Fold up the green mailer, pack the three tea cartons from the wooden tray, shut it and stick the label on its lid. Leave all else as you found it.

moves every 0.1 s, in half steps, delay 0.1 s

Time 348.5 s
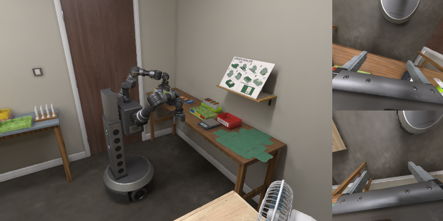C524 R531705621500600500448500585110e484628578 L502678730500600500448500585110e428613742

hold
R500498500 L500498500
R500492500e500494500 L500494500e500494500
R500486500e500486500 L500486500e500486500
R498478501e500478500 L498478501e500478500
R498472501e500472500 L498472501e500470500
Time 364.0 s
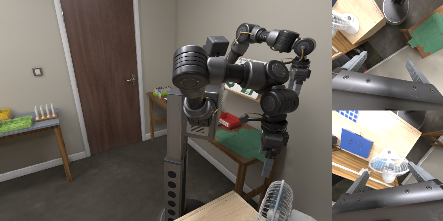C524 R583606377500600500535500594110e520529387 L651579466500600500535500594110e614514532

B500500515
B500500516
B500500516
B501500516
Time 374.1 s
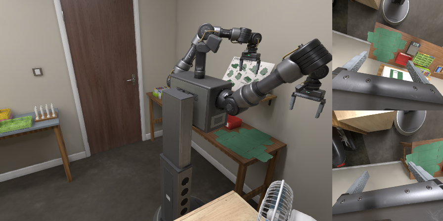C524 R680606478500600500442500581110e637529431 L643579584500600500441500581110e567514590

R496500495 L496498495 B507500520
R493498494 L495498493
R493498490
hold
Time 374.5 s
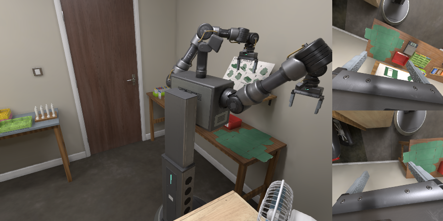C524 R682606483500600500439500579110e641529435 L642579588500600500439500579110e567514591

hold
hold
hold
hold
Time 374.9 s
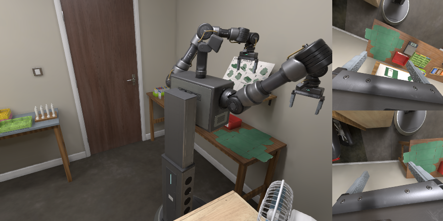C524 R683606483500600500439500579110e641529435 L643579588500600500439500579110e567514591

L497498499
hold
hold
R501500502
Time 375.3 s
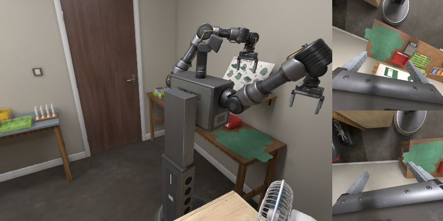C524 R682606482500600500439500579110e641529435 L642579587500600500439500579110e567514591

R501500502
R502502499
R505506496504502498500
R511512491508506499500
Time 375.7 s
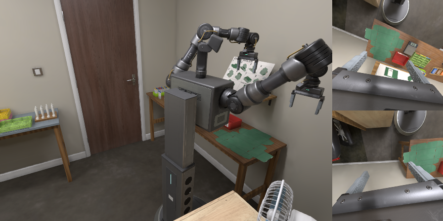C524 R683607482500600501439500579110e641530434 L642579588500600500439500579110e567514591

R520522485512508497500e502526469
R528530479514510498500e501534462
R533540480518514497500e503546455
R538550482520516496500e507560449
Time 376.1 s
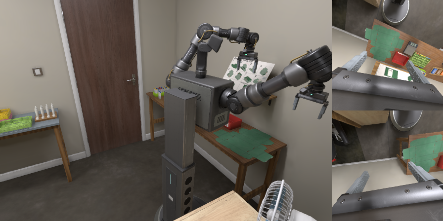C524 R688613479502599511445492583110e642537427 L642579587500600500439500579110e567514591

R541562483523518497500e512572445
R542574487524518496500e516584445
R544586492524518496500e519594448
R545598503525518498500
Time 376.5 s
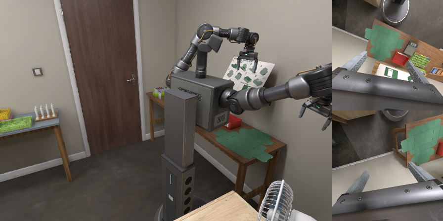C524 R696627476507596527455479587110e645554416 L642579587500600500439500579110e567514591

R544608516526520500500
R542616532526518500500e536620478
R539622551524516501500e541622489
R532626569520514500500e548624506
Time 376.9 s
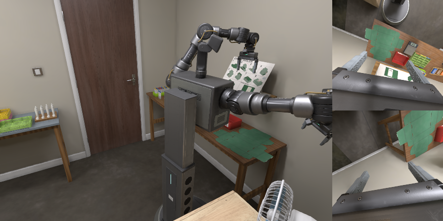C524 R705650481510590542466463587110e652577411 L642579587500600500439500579110e567514591

R526628587516512502500e558622525
R518624605513508501500
R514618620510506498500e565606557
R506608626507504497500e565590572
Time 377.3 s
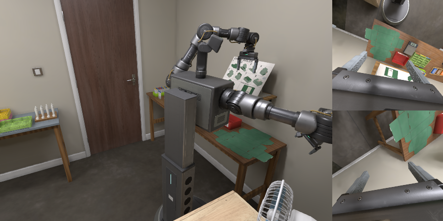C524 R709676501512586550472454584110e665601419 L642579587500600500439500579110e567514591

R500594633504500494500e567572587
R493584633501496491500e564562595
R492572629497494488500e561548602
R493558622494494485500e556534607
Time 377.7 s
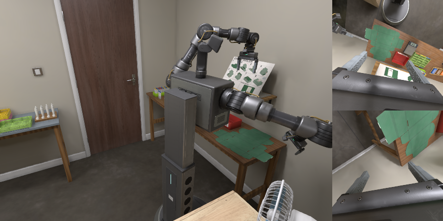C524 R709694528515584551468455583110e678614437 L642579587500600500439500579110e567514591

R494546613493492483500e552516606
R495534602491492480500e544506605
R499524590491492478500e538496599
R502514577492492477500e531488593
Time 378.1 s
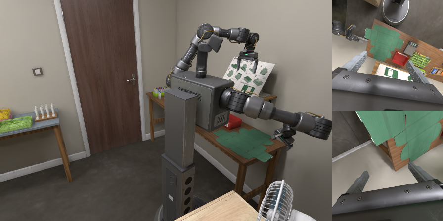C524 R709701549523585547458465584110e687616459 L642579588500600500439500579110e567514591

R508506564492492477500e524482583
R510500554492492477500e519482575
R512498545493494479500e515480565
R511496537495496483500e511480556
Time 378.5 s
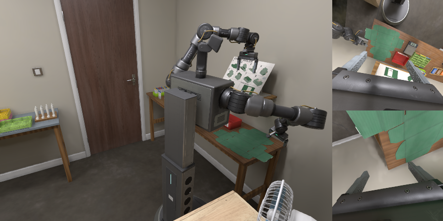C524 R711702560534583545449476583110e691612474 L642579588500600500439500579110e567515591

R512494528496496486500e507482543
R508494518497496488500e504486531
R505496511
hold
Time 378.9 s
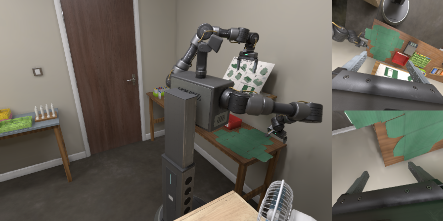C524 R712701565540581544445482582110e692610481 L642579588500600500439500579110e567515591

R501498502
hold
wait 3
R505510511499500498460 L502552510500464504466
R509518522497500499460 L503604518501428506500
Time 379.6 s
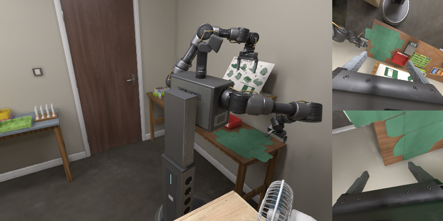C524 R713701565540581544446482582110e692610482 L642580588500600500437500578110e568515592

R512524529497500499460 L503636523501408508500
R513526531497500499460 L502636525501404506500
R511526530497500497460 L497636519502400506500
R510520528497500497460 L491634510503396503500
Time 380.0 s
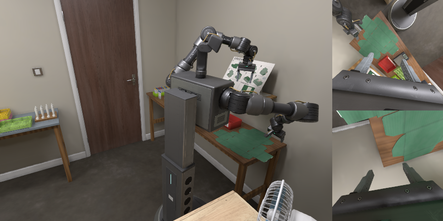C524 R715706571540581542445484582067e692614490 L643606592495600499403495525076e579525606

R511520526 L491632504503390501500
R511522526 L492630501503386501500
R510524528499500498500 L495624498502386499500
R512522529497500497500e492512543 L498618494501386497500
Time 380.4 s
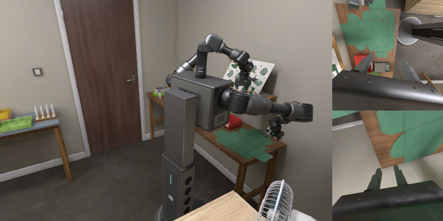C524 R717711576541581541445486582034e691617496 L641633593495600497413494451076e589541621

R512522528e491514545 L503608492498384494500
R512520528e490514539 L504600490495384493500
R509522527499500498500 L508594488492384492500
R510522528497500497500 L513588486491384493500
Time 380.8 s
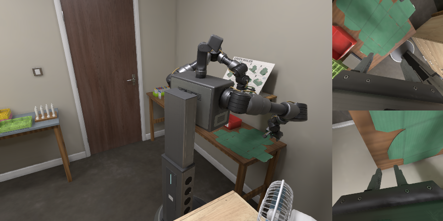C524 R720715582542581540445488583034e689620504 L642655591502600493474494404076e596559631

R512524528 L521584489486384493500e518588532
R512526528 L527576491483384492500e513580525
R508534523499500498500 L527570493481386491500
R503540516 L530566494480386489500
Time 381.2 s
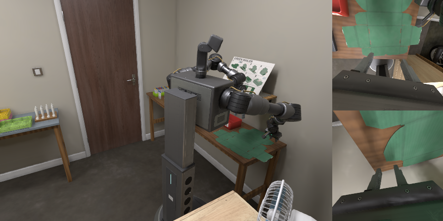C524 R722721588543582539445490583034e685625512 L647671589514598490551484416076e599577636

R499530509 L534562499477386488500
L539560501473386488500
L543556508470388486500e499582513
L542552513468390485500e495576509
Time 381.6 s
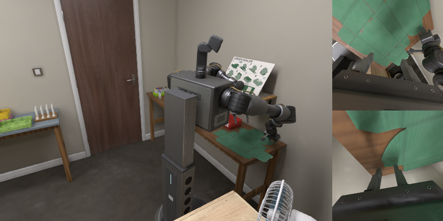C524 R722726589543581538445490583034e684628514 L654684589530595491593469480076e599595640

L543550519467390484500
L543548525464390483500
L543546534464392481500
L541544541462392477500e482582503
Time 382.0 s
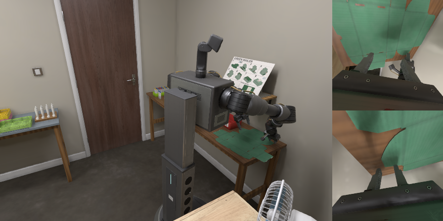C524 R722725589544581539445490583034e684628514 L663694593544590498575464556076e597611641

L538544549462392473500e477582503
L536542554462394471500e474584500
L531542563460396467500e466586501
L529542568462400466500e466580497
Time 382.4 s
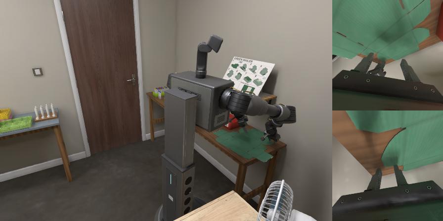C524 R723725589544581539445490583034e684628514 L670703603556582513509478597076e592628641

L542544563470422471500e480562484
L559546551482450479500e502540464
L581548537491474489500e526524439
L592550526e539514418
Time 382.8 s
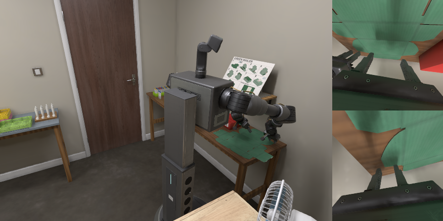C524 R722725589544581538445491583034e684628514 L679713615560575527460499592076e592638634

L573556514e535516413
L544554507501502497500e522524423
L519536503e508518453
Le503506481
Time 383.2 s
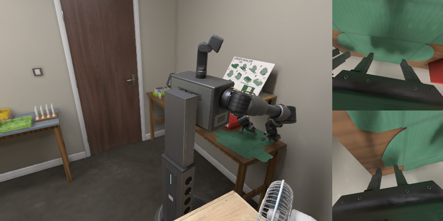C524 R723725589544581539445490583034e684628514 L692724618560575528457500590076e597642619

hold
hold
hold
hold
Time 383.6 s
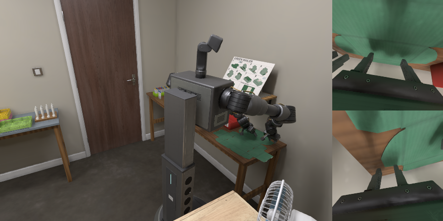C524 R722725589544581538445490583034e684628514 L692724618560575528458500591076e597642619

R500508500500502500500 L503516501500502500500
R499518503 L503532503
R498522505 L501534502
R498520505 L501522502
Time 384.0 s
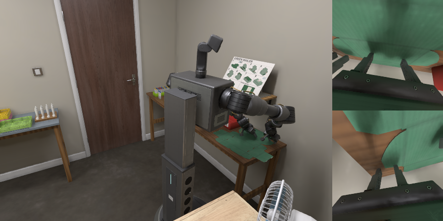C524 R722728590544581538445490583034e682631516 L693728618561575528459500591076e597644614

R494512511
R490506517
R495500513
R498494510e503488507
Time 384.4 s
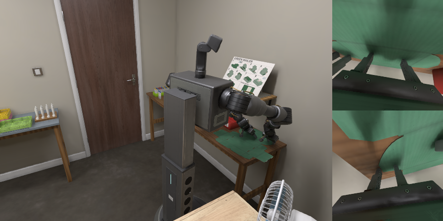C524 R721729591544581538446491583035e681632518 L693729618561574528459500591076e597645613

R498482510
R497472512
R494468516
R489466520
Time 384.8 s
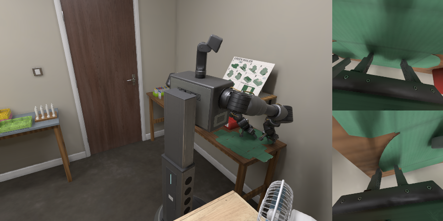C524 R721725592545581537446491584035e683628518 L693729618561574528458500591076e597645614

R486464528
R481468532
R477474538
R479478537
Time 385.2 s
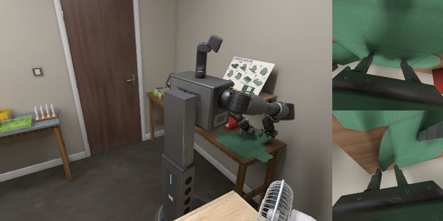C524 R718718595545581537446492584035e683624519 L693729618561574528458500591076e597645613

R490486517502498504500
R508492492506498508500e512486477
R521502463521498524500e527494430
R529514446534496540500
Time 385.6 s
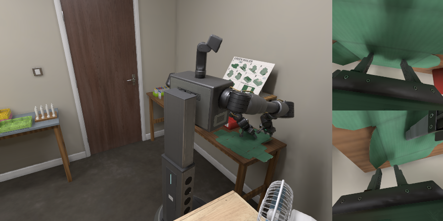C524 R717715597541582540445487583034e686622515 L693729618561574528458500591076e597645613

R526528448542492552500
R519532468543490556500
R504534494537486552500
R492534517530486546500
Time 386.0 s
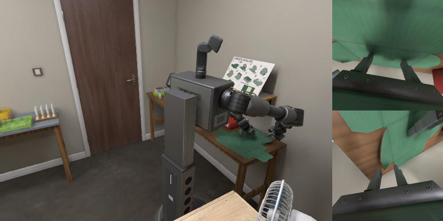C524 R721720589511577563453448572034e686631502 L693729618561574528458500591076e597645614

R481528532520488531500
R476522536509492516500
R485512526502496506500
R494508511
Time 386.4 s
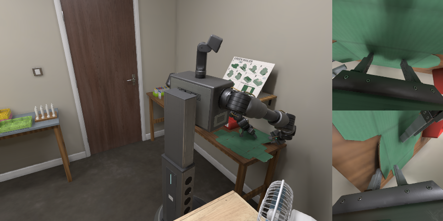C524 R717724594492569572459432561034e680639511 L693729618561574528458500591076e597645614

hold
hold
hold
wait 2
R505504502
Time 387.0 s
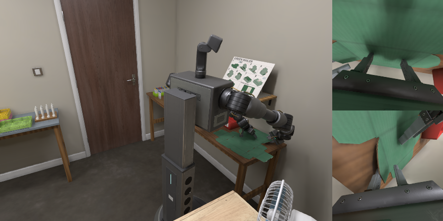C524 R717725595492569572459432561034e680639511 L693729618561574528458500591076e597645614

hold
hold
hold
R503502501500500500466
hold
